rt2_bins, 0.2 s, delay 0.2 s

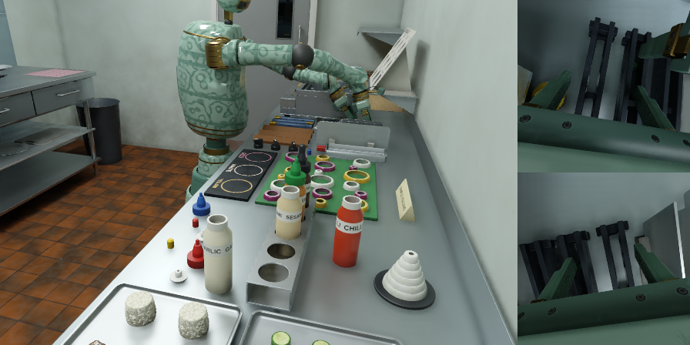R 685 -151 940, 37 -7 -93, -19 -98 0, 84. L 638 -43 938, 62 -13 -78, -19 -98 1, 90. Base. Camera 311 -1749 1387, -5 92 -39, 100 7 2

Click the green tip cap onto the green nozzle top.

0 130 128 122 128 128 128 60 134 127 121 128 128 127 47 128 128 128
